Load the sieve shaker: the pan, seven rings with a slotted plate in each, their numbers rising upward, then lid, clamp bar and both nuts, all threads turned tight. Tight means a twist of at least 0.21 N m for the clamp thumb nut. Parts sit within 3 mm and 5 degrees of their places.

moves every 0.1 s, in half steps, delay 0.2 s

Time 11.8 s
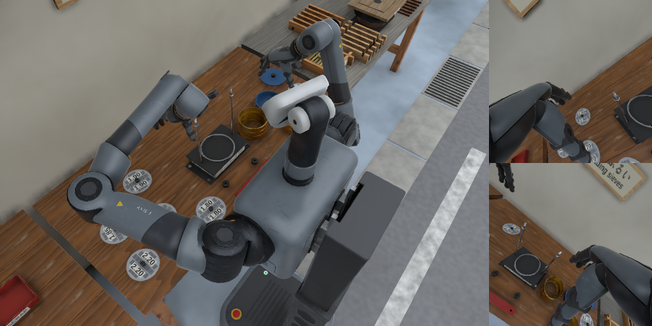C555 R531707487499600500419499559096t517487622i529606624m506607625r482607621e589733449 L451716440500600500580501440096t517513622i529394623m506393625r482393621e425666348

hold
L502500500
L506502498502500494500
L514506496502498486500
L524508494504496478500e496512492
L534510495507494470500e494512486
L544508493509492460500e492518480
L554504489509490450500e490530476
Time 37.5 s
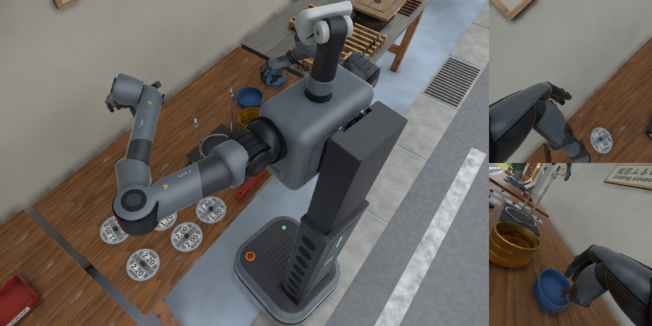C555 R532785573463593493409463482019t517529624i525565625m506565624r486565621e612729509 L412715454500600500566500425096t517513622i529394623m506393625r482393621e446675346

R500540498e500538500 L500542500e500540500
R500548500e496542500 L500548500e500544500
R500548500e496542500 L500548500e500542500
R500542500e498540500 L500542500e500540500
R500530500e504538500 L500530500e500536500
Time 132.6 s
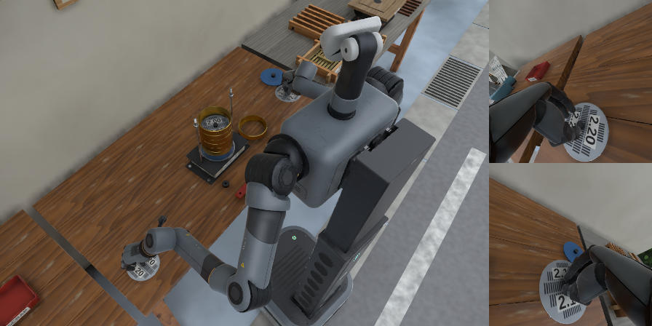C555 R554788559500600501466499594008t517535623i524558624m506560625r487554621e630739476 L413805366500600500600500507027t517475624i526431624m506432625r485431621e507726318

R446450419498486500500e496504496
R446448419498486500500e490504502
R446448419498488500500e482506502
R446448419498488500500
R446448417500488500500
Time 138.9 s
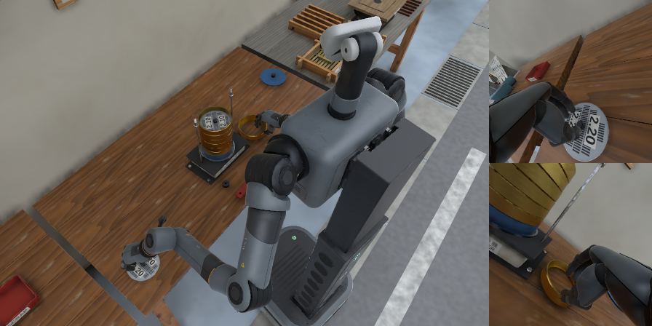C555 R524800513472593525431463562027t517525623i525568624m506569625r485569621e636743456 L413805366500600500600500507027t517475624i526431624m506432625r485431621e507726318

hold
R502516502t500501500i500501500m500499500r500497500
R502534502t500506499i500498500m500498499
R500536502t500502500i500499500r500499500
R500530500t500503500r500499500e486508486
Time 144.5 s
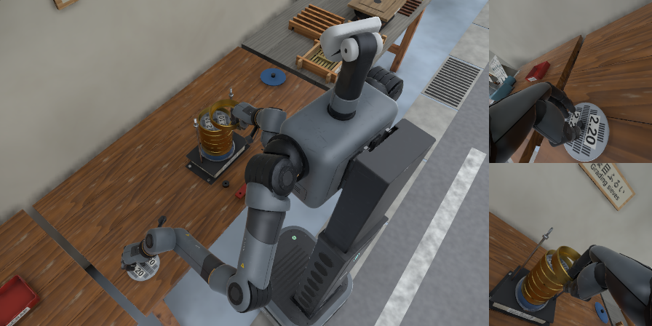C555 R498743467481595525436469570000t516539624i524553625m506553623r486560621e599752452 L413805366500600500600500507027t517475624i526431624m506432625r485431621e507726318

R479506532500472500500
R485504526500480502500
R492502516500488502500
hold
R500498502
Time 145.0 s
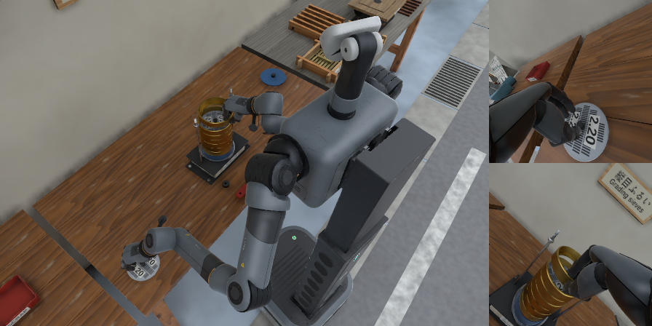C555 R490745476475595518417469547000t516539624i524553625m506553623r486560621e601749465 L413805366500600500600500507027t517475624i526431624m506432625r485431621e507726318

hold
hold
R500506502498500500500 L502514502
R500514504498500498500 L504528502
R498516506498500498500 L504534502
R498516504498500498500 L502532500
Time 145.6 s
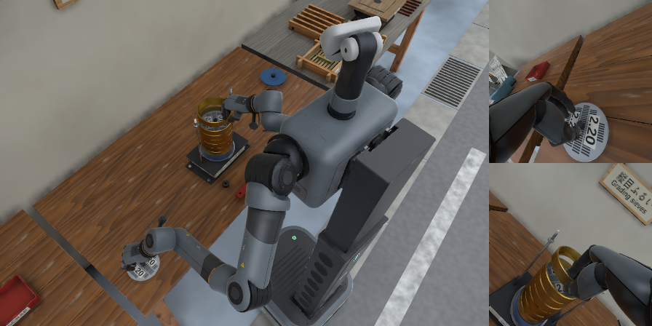C555 R490746477475595516416470546000t516539624i524553625m506553623r486560621e602749466 L413806366500600500600500507027t517475624i526431624m506432625r485431621e507727318

R498518502 L500520500
R500520500 L500508500
R502514500
R502506500
R500502500
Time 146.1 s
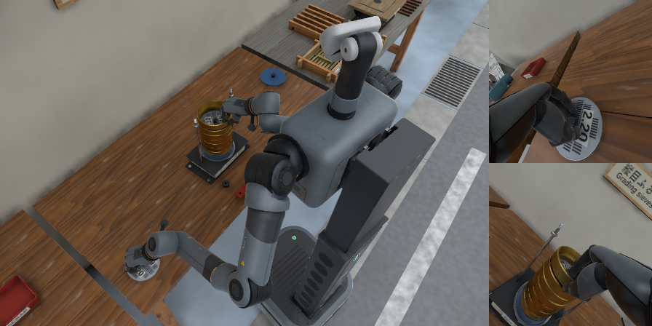C555 R489751478477596515416472546000t516539624i524553625m506553623r486560621e603749466 L414813367500600500600500507027t517475624i526431624m506432625r485431621e508730321

hold
hold
Rt503520492i499488495m500494497r500497499 L500504500t500495500i500504500m500505500r500505500
R500500500t500499500i500499500m500499500r500499500 L500506500
Ri500501500m500501500r500501500 L500504500t500495500m500505500r500505500
Rt500499500i500501500m500502500r500502500 Lt500495500i500504500m500505500r500505500
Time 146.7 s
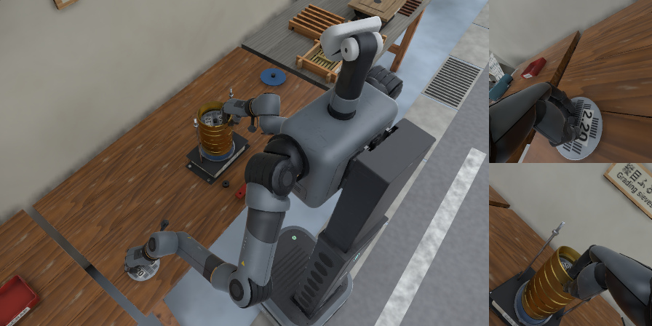C555 R489752478476596515416472546000t516539624i524553625m506553623r486560621e603749466 L414813367500600500600500507026t517474624i525432624m506433625r486432621e508730321

Rt500499500i500503500m500503500r500503500 Lt500495500i500504500m500503500r500505500
Rt500498500m500503500r500503500 Lt500494500m500500499r500505500
Rt500492499i501512499m500509500r499508500 Lt500494499i500504500m500499499r500505500
Rt501490499i502517499m500511500r499510500 Lt500493499i500504500r500505500
Rt501493500i501510499m500508501r499507500 Lt501493499i500499500r500505500
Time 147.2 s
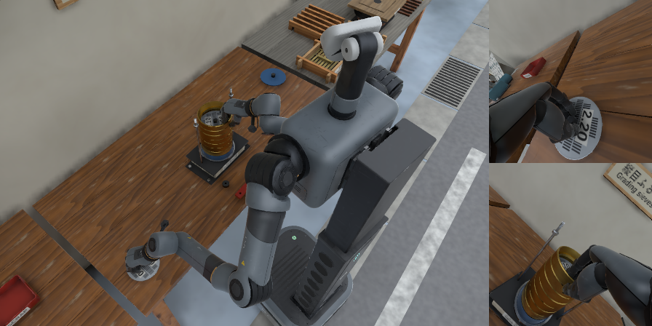C555 R489751478476596515416472546003t516536624i524556626m506555624r486562621e603749465 L414813367500600500600500507016t516470624i525438624m506438625r486439621e508730321

Rt500497500i500502499r500502500 Lt501499500i500501500r500501500
Rr500497500 Lt502492498i500505499m500502500r500499500
Ri500497500r500496500 Lt502486495i499510497m500504499
Rr500496500 L500496500t502481493i499512496m500506498
L500486500
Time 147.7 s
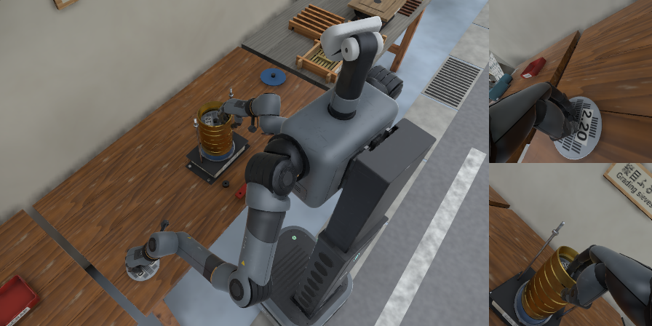C555 R489752478476596515416472546023t517527623i525567624m506566624r485570621e603749465 L414813367500600500600500507012t516466624i525438625m506436624r487444621e508730321

L498472500i499512496m500506498r500501500e494482484
L500464498t503483494
L500474500
Li499511496
hold
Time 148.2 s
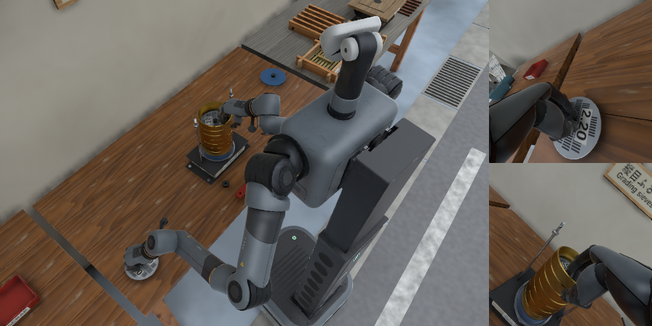C555 R489752478476596515416472546022t517527623i525566625m506566624r486566621e603749465 L414808366500600500600500507008t516463623i525441625m506437624r487444621e507727319

hold
R500478500t500496500i500505500m500505500r500505500 L504484518500504500500
R504454504498500498500 L509466536500506500500
R512434516498502496500 L513446554500510500500
R521424532496504496500i500501500 L517434570500512500500
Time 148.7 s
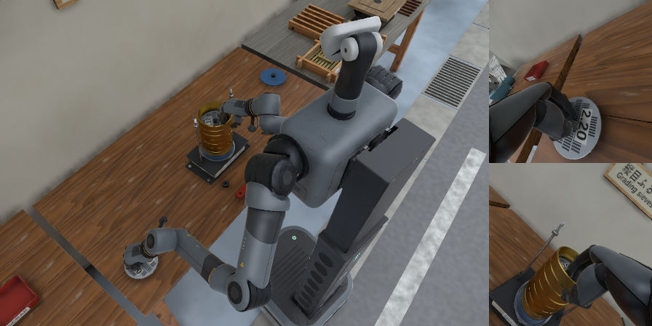C555 R489750478476596515416472546023t517527623i525567625m506566625r486567621e602749466 L414806368500600500600500506008t516463623i525441625m506437625r487444621e507726318

R529428553494506494500 L518426578500514500500
R535440573494508492500 L518424580500514498500e470490499
R540454585494508490500 L518424580500514498500e462492503
R546466589496508490500 L518426580500514500500e462496509
R550478591496506492500 L520426578500514500500e460500515
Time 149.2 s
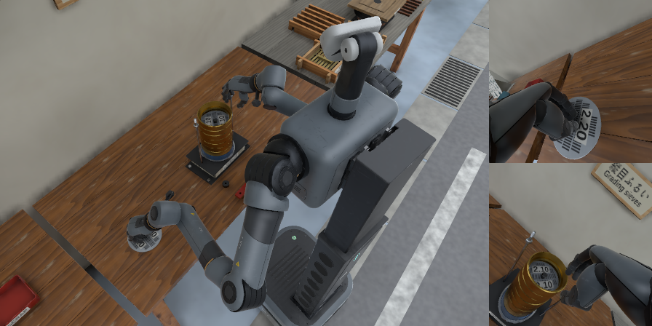C555 R495733487481597512416477550031t516523623i526571625m506571625r485571621e594747471 L418790384499600500600501496008t516463623i525441625m506437625r487444621e503724317

R552488591494506494500 L520424578500514500500m500507497e456502521
R550496591494506494500 L522424578500514498500e451504529
R548502593496506492500 L522424578500514498500e447504535
R544508595496506492500 L522426578500514500500e445504539
R544510597496506494500 L524426578500514500500
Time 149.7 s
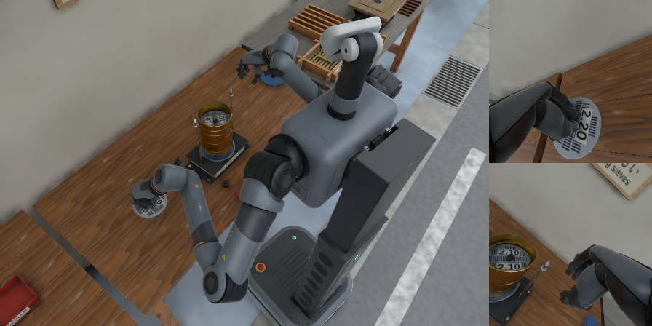C555 R510727513489599507418487556031t516523623i526570625m506571625r485571621e596745478 L424767408500600500598500482008t516463623i525441625m506437624r487444621e491724322

R544510595496504494500 L528424579500514500500
R544512595496504494500 L531424577500516500500
R542512595496506494500 L535426575500516498500
R540512591496506494500 L539428575500516498500
R533510577496504496500 L541432577500516500500
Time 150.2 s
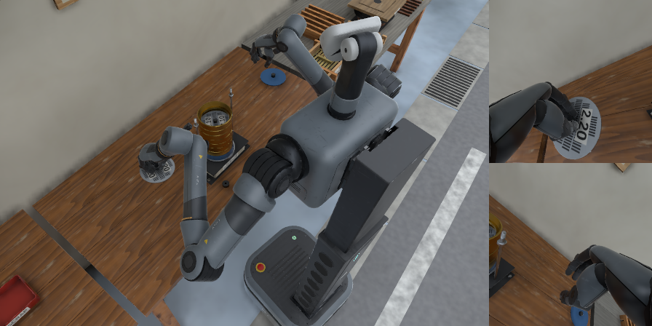C555 R522730539496600503420495560031t516523623i526570625m506571625r485571621e599741486 L432747429499600500595501469008t516463623i525441625m506437624r487444621e476726336

R525508558498504496500 L545434577502516500500
R515502532500502498500 L551440577502516500500e456488587
L554446579500516500500
L558456581500516498500
L562466583500516498500
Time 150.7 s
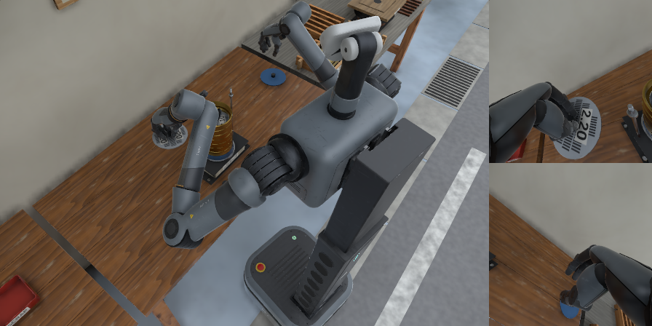C555 R530732557500600500422500563031t516523623i526570625m506571625r485571621e600736492 L444729450499600500589501455008t516463623i525441625m506437624r487444621e462724359

L564476585502518500500
L566488587502518500500
L568506583500518498500
L567526575500520498500
L559554557502522500500e514508522
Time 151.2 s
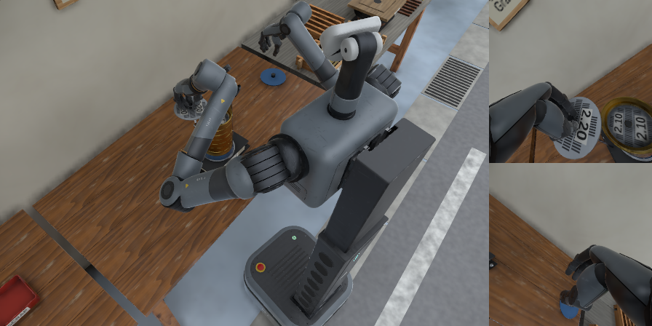C555 R530732557500600500422500563031t516523623i526570625m506571625r485571621e601736492 L459721471499600500582500443008t516463623i525441625m506437624r487444621e459722385

L549576539502522500500e510516492
R500500498 L532578517502518498500
L518564502502512498500
L506540496502506500500
L502516498502504500500
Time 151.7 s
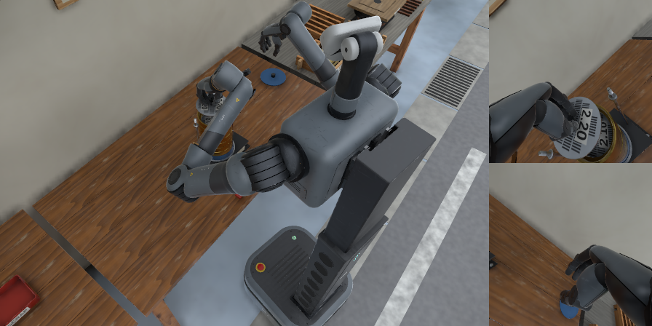C555 R530732557500600500422500563031t516523623i526570625m506571625r485571621e601736492 L476735488500600499568500427008t516463623i525441625m506437624r487444621e462724392

hold
hold
hold
L500514498
L500528498
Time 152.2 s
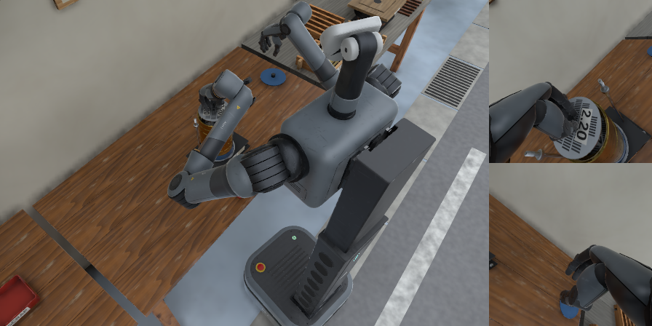C555 R530732557500600500422500563031t516523623i526570625m506571625r485571621e601736492 L477741487500600500566500425008t516463623i525441625m506437624r487444621e463726389

L500532500
L500532500
L500532500
L500528500
L500518500
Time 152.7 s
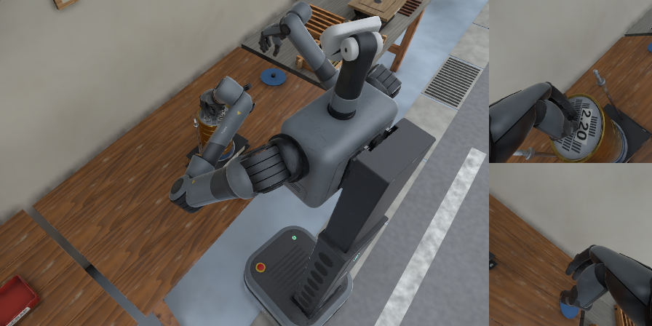C555 R530732557500600500422500563031t516523623i526570625m506571625r485571621e601736492 L477748487500600500566500425008t516463623i525441625m506437624r487444621e464727387

L500508500
L500504498
hold
hold
R508518508500504500500 Lt503487496i499508497m500506498
R518540518500510500500 L500502500t501496499i500503499m500502499
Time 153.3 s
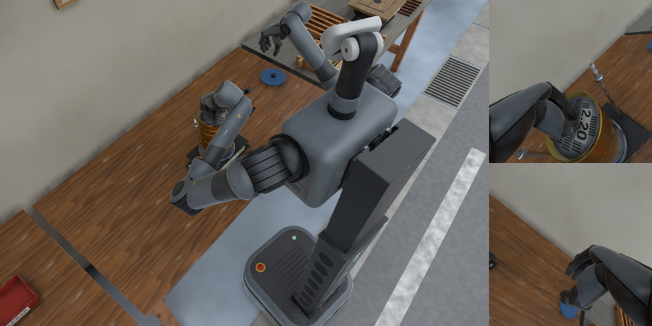C555 R530732557500600500422500563031t516523623i526570625m506571625r485571621e601736492 L477751487500600501566501425008t516463623i525441625m506437624r487444621e465728385

R527564531500514500500 Lt500501500i500499500m500499500r500499500
R533580539500516500500 L500498500t500501500i500499500r500498500
R539590541500520500500 L500484498t500502500i500498500m500498500r500497500
R539592541500520500500 L498464496t500502500i500498500m500498500r500497500
R539592541502520500500 L488444486500498500500t500507500i501494500m500494500r499493500
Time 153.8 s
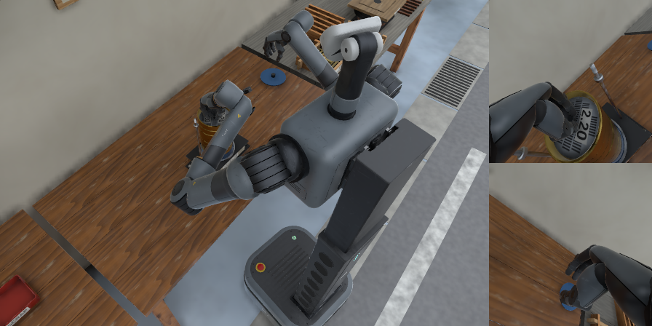C555 R536745563500600500429500570031t516523623i526570625m506571625r485571621e605739488 L477751487500600500566500425012t516465623i525439625m506436624r487444621e465728385

R541592541502520500500 L477434472t500513500i501489500m500489500r499485500e480480492
R539590541502520500500 L461438453500496500500t501514500i501488500m500489500r499487500e477478470
R539590543502520500500 L447448437500494500500m500493500r499490500e479482448
R539590543502520500500 L439460429498494500500m500499500r499494500
R539590541502520500500 L435468427498494500500
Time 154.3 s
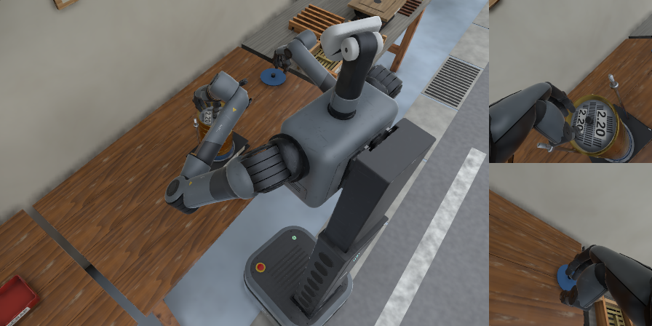C555 R547770575500600500443500582031t516523623i526570625m506571625r485571621e608742483 L472737481500600501567501426033t516477624i526429625m506426624r485430621e461725383

R539590541502520500500 L433476427500494500500r500498500
R537588541502520500500 L431484427500494500500
R531574535502516500500 L429492427498494500500
R523556526502512500500 L427500427498494500500
R512530514502508500500 L429504427500494502500
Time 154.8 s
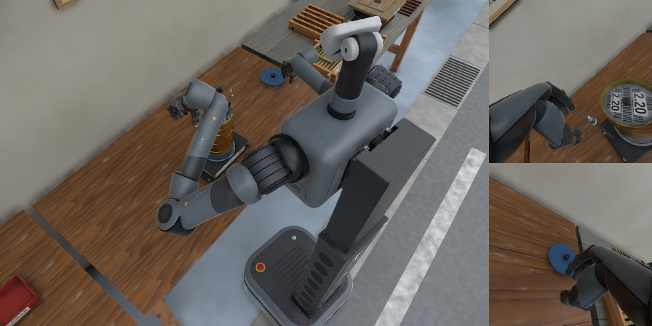C555 R557795587500600499460500592031t516523623i526570625m506571625r485571621e605741484 L454729461500600501571500430040t517482623i526425625m506425624r485424621e459721362

R504508504 L429506427500494502500
L427508427500494500500
L427510427498494500500
L429510429498494502500
L431510433500494502500
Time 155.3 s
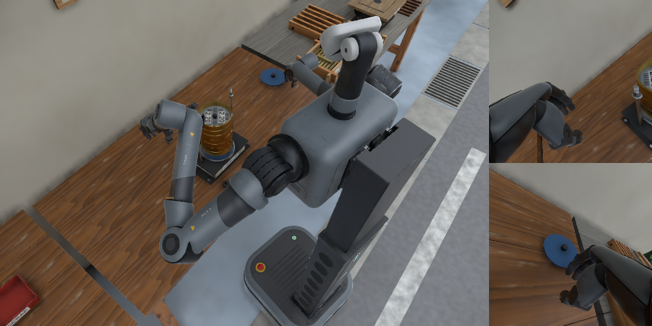C555 R561803590500600500466500594031t516523623i526570625m506571625r485571621e602740486 L434730441500600501575500434041t517482623i526425625m506425624r485424621e465719342

L441508443500494500500
L457506455
L476504476
hold
R500500502
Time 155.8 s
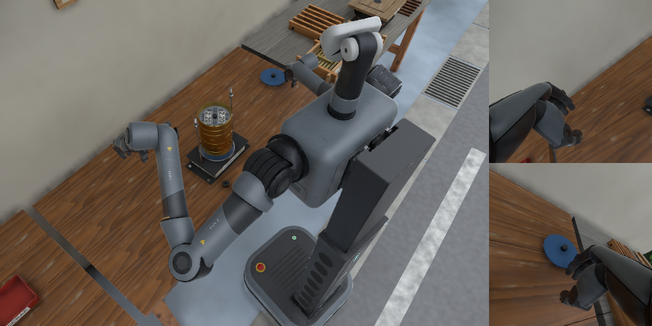C555 R561803590500600500466500594031t516523623i526570625m506571625r485571621e602740486 L417732425500600501578500437041t517482623i526425625m506425624r485424621e472718333

hold
B501500500
B509500500
B524500500
B539500500
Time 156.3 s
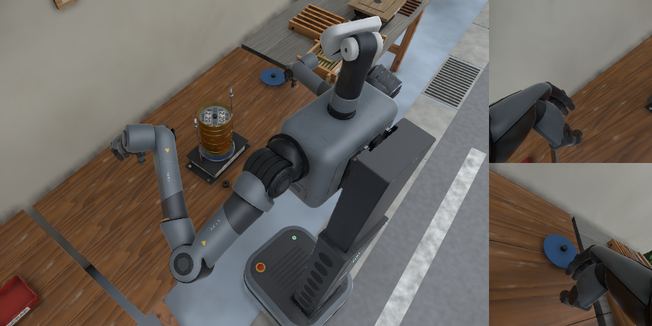C555 R561803591500600500466500594031t516523623i526570625m506571625r485571621e602740486 L416732424500600500578500437041t517482623i526425625m506425624r485424621e472718332

B548500500
B550500500
B545500500
B534500500
B519500500
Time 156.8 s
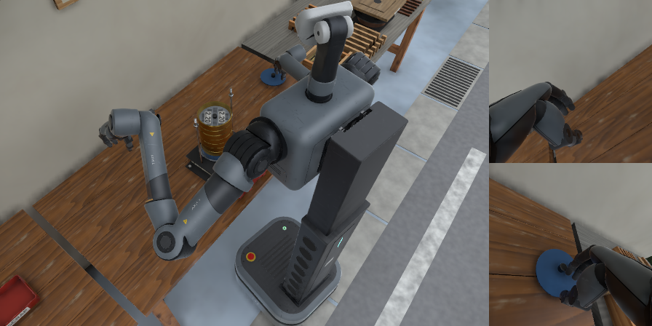C555 R547803607500600500466500594031t516523623i526570625m506571625r485571621e589740502 L402733440500600500578500437041t517482623i526425625m506425624r485424621e458718348

hold
hold
hold
hold
hold
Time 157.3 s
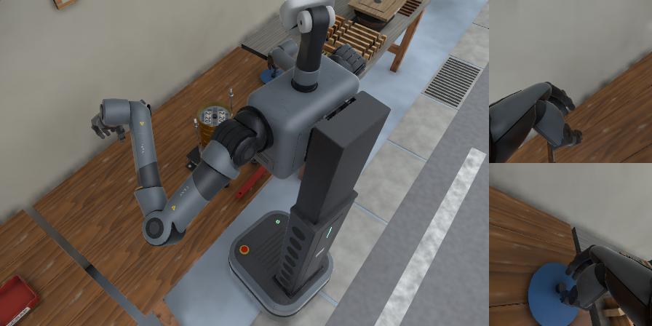C555 R541803613500600500466500594031t516523623i526570625m506571625r485571621e582740509 L396732447500600500578500437041t517482623i526425625m506425624r485424621e452718355

R498516498
R500528492
R500530492
R500526498
R498518500
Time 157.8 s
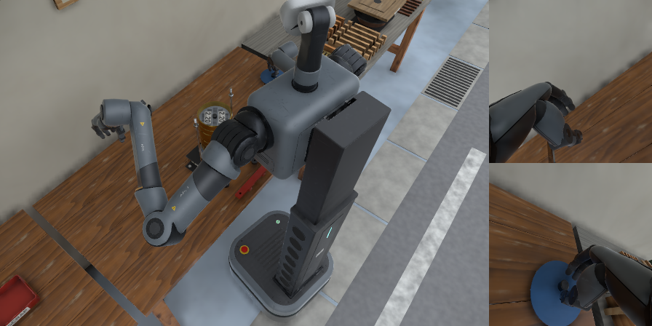C555 R541806612500600500466500594031t516523623i526570625m506571625r485571621e582740509 L396732447500600500578500437041t517482623i526425625m506425624r485424621e452718355

hold
R500502500
hold
hold
hold
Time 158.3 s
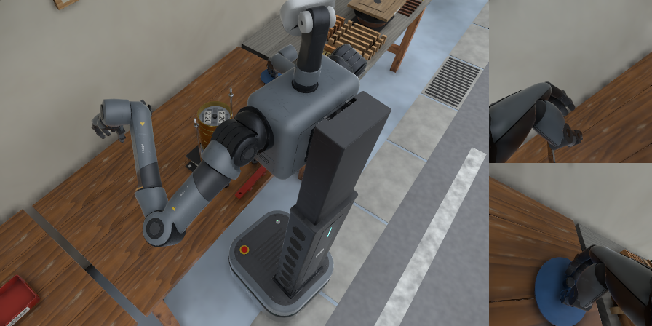C555 R541810612500600500466500594031t516523623i526570625m506571625r485571621e580740509 L396732447500600500578500437041t517482623i526425625m506425624r485424621e452718355

R500504502t500503500i500497500m500497500r500498500
R500506502t500505500i500495500m500495500r500495500
hold
Rt500504500i500495500m500495500r500495500
R500502500t500503500i499495500m500495500r500495500
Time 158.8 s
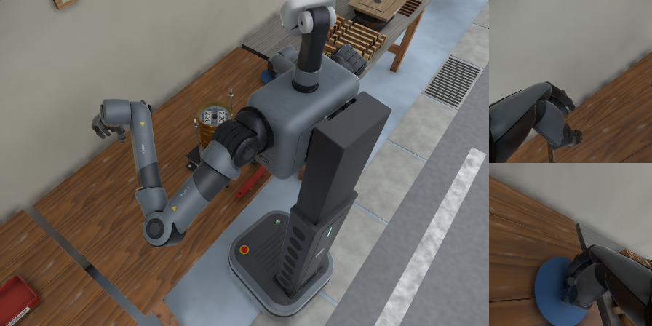C555 R541811613500600500466500594024t517526623i525567625m506567625r486568621e580740509 L396732447500600500578500437041t517482623i526425625m506425624r485424621e452718355

Rt500503500i499495500m500495500r500495500
Rt500504500i499494500m500501500r500495500
Rt501500500i500498500m500499500r500495500
R500502498498500498500t501509498i500494498m500497499r500495500
Rt502518494i499489496m500493498
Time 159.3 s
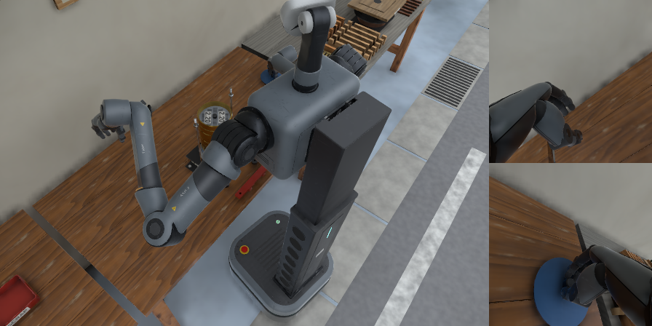C555 R541811613500600500466499594017t517530624i525562625m506564625r486561621e580740510 L396732447500600500578500437041t517482623i526425625m506425624r485424621e452718355

Rt503525490i499485494m500492496
R500500500t502521492i499488495m500493497
R500494500t502523491i499487495m500493497
R500484502t502515495i499491497m500494498
R500470502m500494498
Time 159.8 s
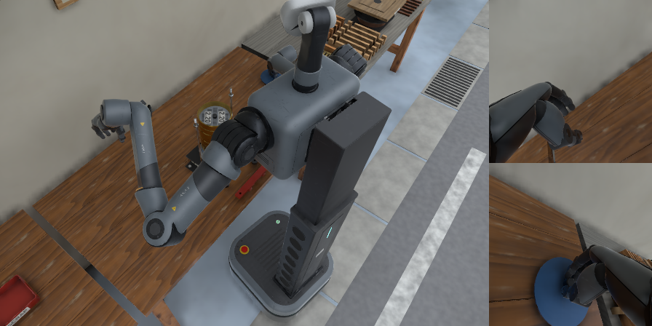C555 R541811612500600500466500594012t517532623i525561624m506563624r487557621e580740510 L396732447500600500578500437041t517482623i526425625m506425624r485424621e452718355

R500462500t503515495
R500472500m500493497
R500488500t503518494i499488496m500492497
Rt503520492i499487495
Rt503521492i499486495m500491496
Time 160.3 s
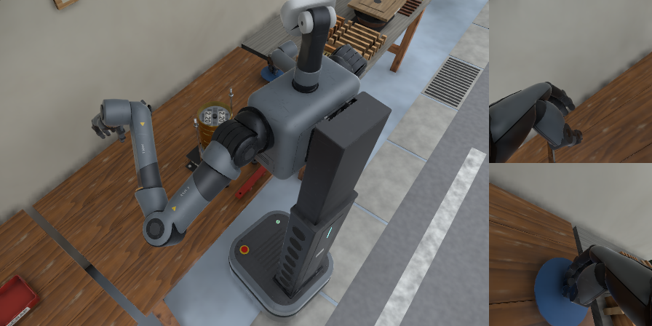C555 R541805612501600500466501594013t516533623i525561625m506563625r487557621e582740509 L396732447500600500578500437041t517482623i526425625m506425624r485424621e452718355

B499500500
B491500500
B476500500
B461500500
R508490492502500502500 B452500500
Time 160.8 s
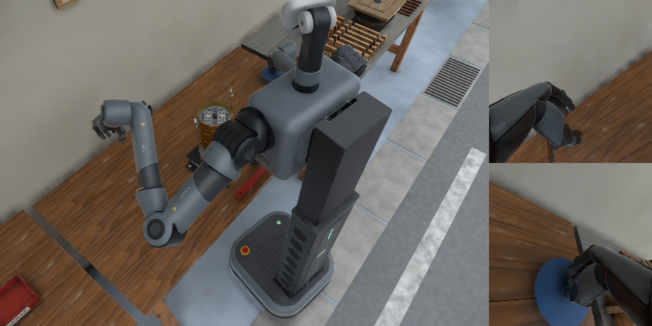C555 R542805611501600499466501594012t516533623i525561624m506563625r487557621e583740508 L397733446501600500578499437041t517482623i526425625m506425624r485424621e453718354

B450500500
B454500499
B465500499
B482500499
hold
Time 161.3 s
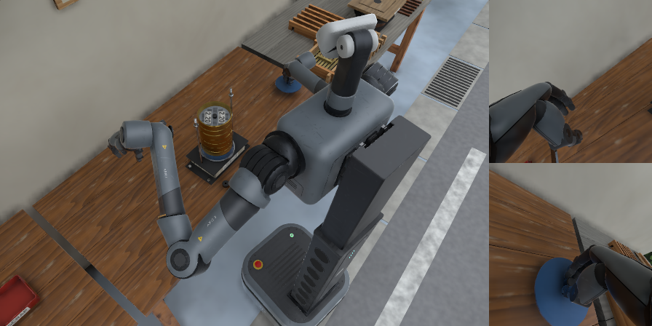C555 R560804591500600500466500594012t516533623i525561624m506563625r487557621e599740489 L415732425500600501578501437041t517482623i526425625m506425624r485424621e469718336

R494504506
hold
hold
hold
hold
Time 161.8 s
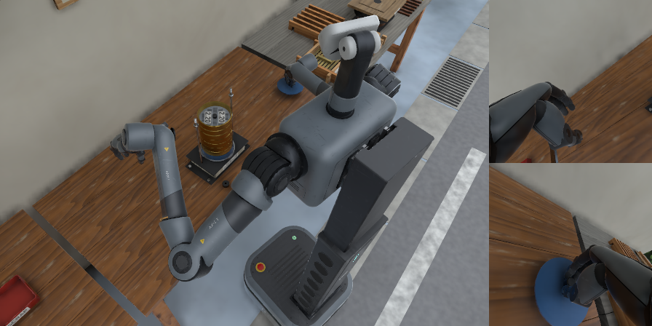C555 R560805590500600500466501594012t516533623i525561624m506563625r487557621e602740486 L416733425500600500577500437041t517482623i526425625m506425624r485424621e472718333

hold
L500500504
L514496514500498500500
L531490529500496500500
L551486547500492500500
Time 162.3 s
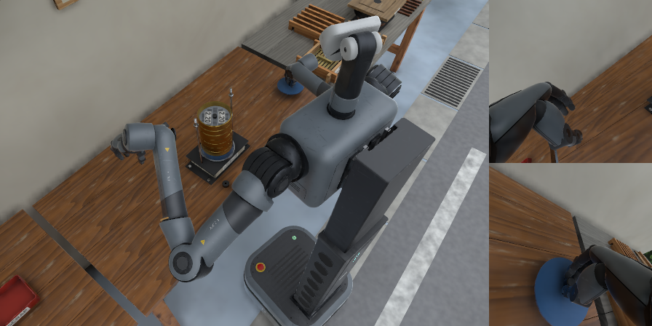C555 R561805590500600500466500594012t516533623i525561624m506563625r487557621e602740486 L417732425500600500578500437041t517482623i526425625m506425624r485424621e472718333

L565484563500490500500
L573484569500490500500
R498498498 L577482570500490500500
R492484482500498500500 L579482568500490498500
R485468464500494500500 L581484564500490498500
